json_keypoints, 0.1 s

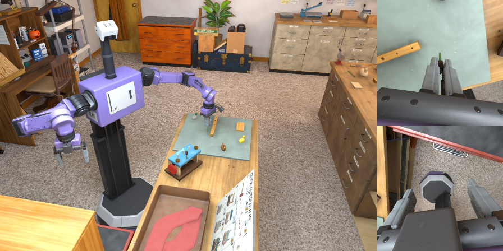R 418 -481 333, 0 0 -100, -57 -82 0, 94. L 513 341 151, 0 0 -100, -3 -100 0, 11. Base. Camera 1397 -844 1130, -55 62 -56, 75 66 -1
{"right": {"points": [417.9, -481.3, 452.9, 450.4, -434.2, 333.1, 385.6, -528.0, 332.8]}, "left": {"points": [513.4, 341.3, 271.1, 512.6, 325.7, 151.1, 513.5, 356.4, 151.0]}, "base": [0.0, 0.0, 0.000]}

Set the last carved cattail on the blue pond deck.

{"right": {"points": [417.9, -481.7, 453.0, 450.5, -434.5, 333.1, 385.7, -528.3, 332.8]}, "left": {"points": [535.1, 280.8, 288.9, 534.7, 270.5, 169.0, 535.3, 290.5, 168.9]}}
